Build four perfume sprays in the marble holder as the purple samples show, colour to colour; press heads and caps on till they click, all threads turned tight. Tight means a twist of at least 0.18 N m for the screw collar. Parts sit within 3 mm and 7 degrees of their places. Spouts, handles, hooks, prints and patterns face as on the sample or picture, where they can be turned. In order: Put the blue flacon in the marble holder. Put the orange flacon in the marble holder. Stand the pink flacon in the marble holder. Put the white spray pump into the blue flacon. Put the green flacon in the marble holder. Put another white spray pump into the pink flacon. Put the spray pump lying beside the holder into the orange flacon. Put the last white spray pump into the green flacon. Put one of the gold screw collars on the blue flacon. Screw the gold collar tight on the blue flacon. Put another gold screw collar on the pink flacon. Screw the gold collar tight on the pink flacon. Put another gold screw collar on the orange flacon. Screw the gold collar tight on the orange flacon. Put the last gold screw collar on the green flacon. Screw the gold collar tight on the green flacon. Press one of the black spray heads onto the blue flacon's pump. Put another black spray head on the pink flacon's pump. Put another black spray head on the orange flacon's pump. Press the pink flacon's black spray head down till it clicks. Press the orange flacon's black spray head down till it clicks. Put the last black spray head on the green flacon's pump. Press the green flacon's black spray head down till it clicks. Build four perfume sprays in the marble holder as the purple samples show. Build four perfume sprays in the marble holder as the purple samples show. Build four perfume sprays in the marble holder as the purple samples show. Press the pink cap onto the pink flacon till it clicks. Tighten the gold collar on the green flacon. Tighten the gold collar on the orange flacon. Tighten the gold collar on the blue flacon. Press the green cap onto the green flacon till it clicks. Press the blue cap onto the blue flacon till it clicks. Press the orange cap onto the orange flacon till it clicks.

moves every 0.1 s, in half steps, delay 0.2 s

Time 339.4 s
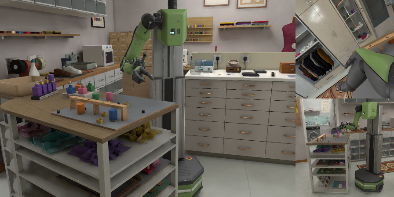C514 R504552575568536436430503428029t515516624i515577626m506543574r490540567e463548692

B500500587
B500500584
B500500581
B500500577
B500500574
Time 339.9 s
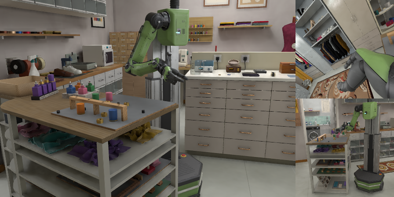C514 R549552571584536460456503410029t515516624i515577626m506543574r490540567e475548669

B500500570
B500500565
B500500560
R498500499 B500500555
B500500550
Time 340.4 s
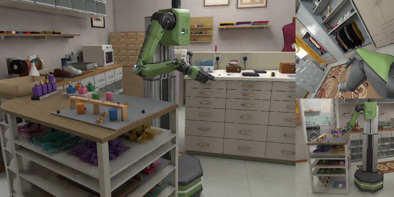C514 R587552578592536483480503402029t515516624i515577626m506543574r490540567e489548654

B500500544
B500500539
B500500533
R497500500 B500500526
B500500519
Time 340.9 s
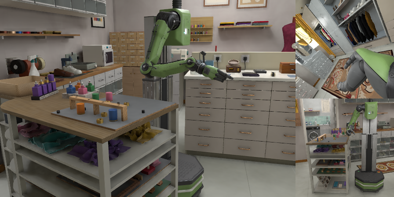C514 R610552588593536499497503400029t515516624i515577626m506543574r490540567e501548646

B500500513
R498498499 B500500507
B504500502
B513500500
B526500500
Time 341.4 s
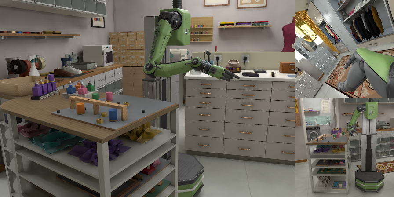C514 R618552593593536505504503400029t515516624i515577626m506543574r490540567e505548643

B540500500
B551500500
B560500499
B565500499
B567500500
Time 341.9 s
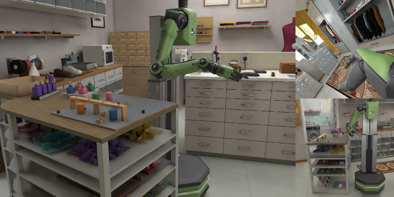C514 R630552585593536505504503400029t515516624i515577626m506543574r490540567e518548635

B566500500
B563500500
B557500500
B547500500
B535500500
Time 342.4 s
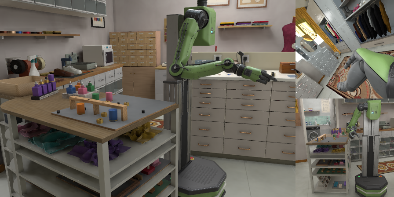C514 R658552566593536505504503400029t515516624i515577626m506543574r490540567e545548617

B522500500
B510500499
B504500496
B506500489
B512500480
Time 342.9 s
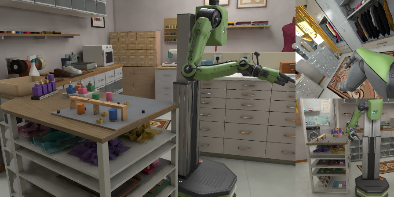C514 R672553558593536505504503400029t515516624i515577626m506543574r490540567e559548609

B518499471
B524499463
R500502497 B529499456
B533499450
B536498443
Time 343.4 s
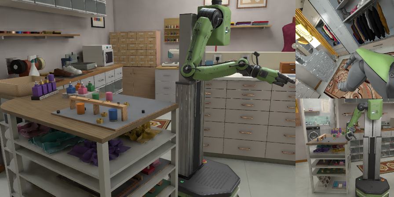C514 R667552548593536497496503400029t515516624i515577626m506543574r490540567e559548608

B540498436
B544497431
B547497427
R500500497 B550496422
B552496419
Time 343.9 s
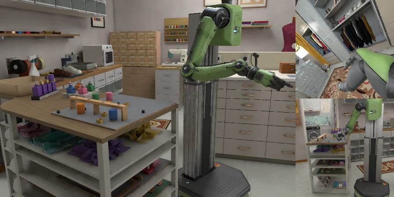C514 R653552524591536478476503403029t515516624i515577626m506543574r490540567e559548605

B554496416
B556495414
B557495412
B557495412
B557495413
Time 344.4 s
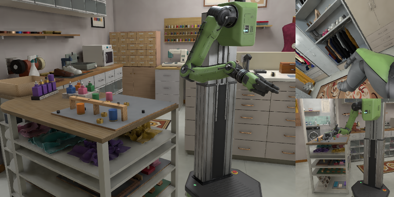C514 R624552497581536453449503414029t515516624i515577626m506543574r490540567e557547601

B557495413
B555495415
B553496418
B551496421
B549496424
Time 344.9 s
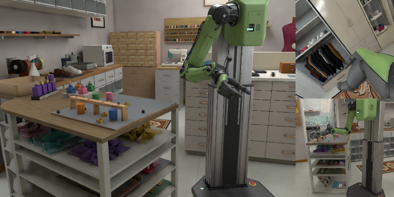C514 R586553480562536430424503435029t515516624i515577626m506543574r490540567e558549597

B546496427
B542497434
B538497441
B535498447
R494494484 B531498453
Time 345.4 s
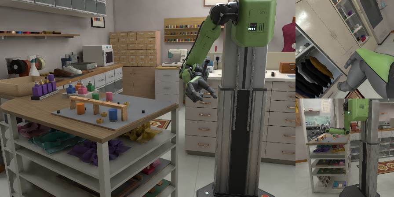C514 R551553473541536416410503457029t515516624i515577626m506543574r490540567e555549593

B526498459
B522498464
R492498480 B516498476
B511499485
R494498481 B505499492
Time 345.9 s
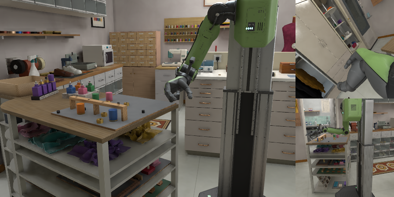C514 R530553474526536410404503473029t515516624i515577626m506543574r490540567e553549592

B501499500
B499499507
B499499510
hold
hold
